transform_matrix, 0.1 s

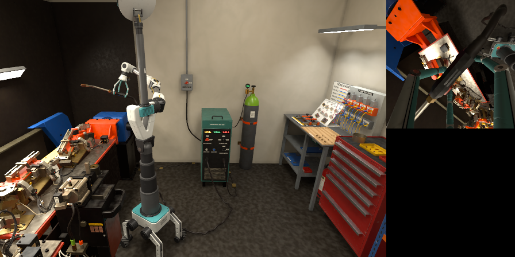R 658 -318 1334, 17 33 -93, -88 48 1, 80, tips 0 -18 201, 63 30 201, -46 24 200. Base. Camera -1190 1145 1830, 50 -78 -36, -84 -54 0
matrix: -0.444 -0.879 0.173 0.658 -0.814 0.477 0.331 -0.318 -0.373 0.006 -0.928 1.334; gripper: 0.080; thumb: 0.000 -0.018 0.201; index: 0.063 0.030 0.201; middle: -0.046 0.024 0.200
base: 0.000 0.000 0.000

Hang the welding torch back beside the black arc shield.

matrix: -0.442 -0.879 0.177 0.657 -0.812 0.476 0.339 -0.318 -0.382 0.006 -0.924 1.306; gripper: 0.065; thumb: -0.002 0.015 0.188; index: 0.051 0.014 0.202; middle: -0.024 -0.005 0.194
